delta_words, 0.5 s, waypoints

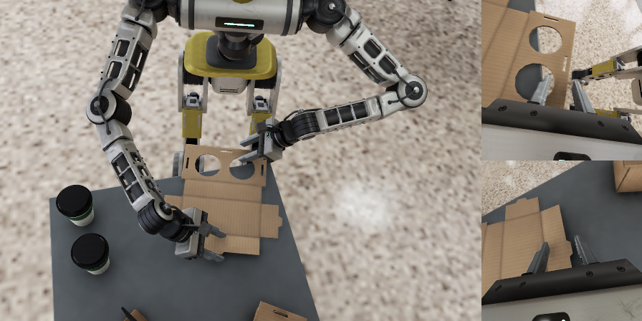R 46 1062 364, 71 71 -6, -7 -1 -100, 50. L 111 1068 648, -67 74 5, 7 0 100, 42. Base. Camera 1085, 8 86 50, 100 -9 0

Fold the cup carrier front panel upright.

R right 0 L left 1 up 26 near 3 ccw 1 close 26 B500500500
